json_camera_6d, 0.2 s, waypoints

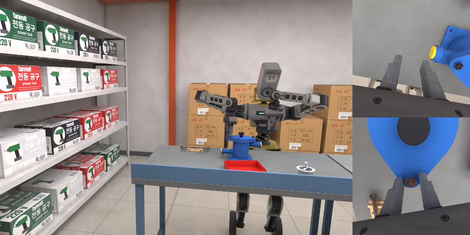R 351 108 1628, -1 99 17, 11 17 -98, 26. L 606 66 1566, -1 98 17, -99 -3 15, 31. Base. Camera 1384, 1 -99 -17
{"right": {"position": [0.351, 0.108, 1.628], "rotation": [0.994, -0.010, 0.109, 0.109, 0.170, -0.979], "gripper": 0.026}, "left": {"position": [0.606, 0.066, 1.566], "rotation": [-0.153, 0.170, -0.974, -0.988, -0.033, 0.149], "gripper": 0.031}, "base": [0.000, 0.000, 0.000]}

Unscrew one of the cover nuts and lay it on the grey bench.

{"right": {"position": [0.351, 0.108, 1.628], "rotation": [0.965, 0.053, -0.258, -0.263, 0.163, -0.951], "gripper": 0.026}, "left": {"position": [0.606, 0.066, 1.566], "rotation": [-0.152, 0.170, -0.974, -0.988, -0.033, 0.149], "gripper": 0.031}, "base": [0.000, 0.000, 0.000]}
